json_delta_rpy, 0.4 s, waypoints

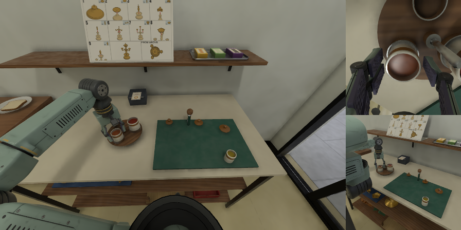R 605 305 83, 0 0 -100, 74 -67 0, 62. Base. Camera 239 5 554, 73 4 -68, 6 -100 0

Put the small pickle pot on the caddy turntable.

{"arm": {"position": {"x": -0.3, "y": -3.7, "z": 27.1}}}
